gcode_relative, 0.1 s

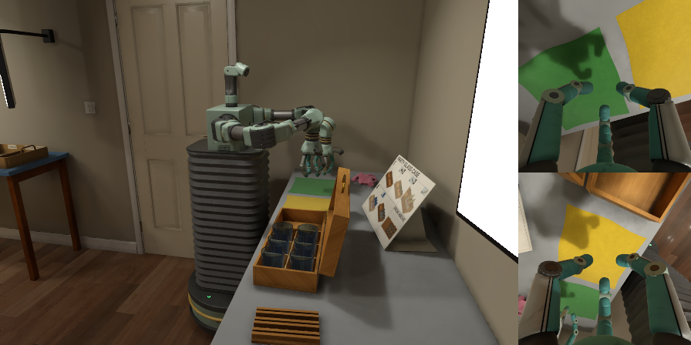R 464 -264 205, 0 0 -100, -98 18 0, 40, tips 0 -28 147, 24 14 147, -24 14 147. L 511 32 128, -1 0 -100, 11 -99 0, 40, tips 0 28 147, 24 -14 146, -24 -14 147. Base. Camera 572 -1774 670, -21 93 -29, 98 22 -1

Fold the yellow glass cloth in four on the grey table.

T1 G91 G1 X3.8 Y2.1 Z-3.1 A-0.2 B0.2 C3.8 S40.1
T2 G91 G1 X5.4 Y-7.2 Z-3.8 A0.0 B0.0 C0.6 S39.8
